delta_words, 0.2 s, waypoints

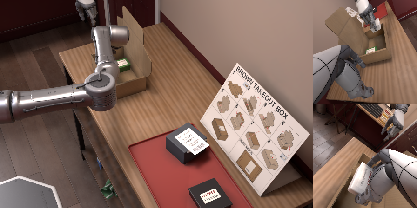R -218 1189 1469, 0 100 -1, -44 1 90, 51, tips 11 6 134, 17 100 136, 7 48 68, -11 47 60. L -340 1166 1761, 4 100 -4, -77 6 64, 38, tips 12 -13 134, 16 -88 136, 6 -47 80, -11 -44 71. Base. Camera 1333, -1 70 71, 100 1 0

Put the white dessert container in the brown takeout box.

R left 19 down 7 away 56 tipaway 1 cw 1 tipright 1 close 15t501515500i500488501m500500500r500499500 L right 0 open 1t500500500i500500500m500500500r500500499 B500500500
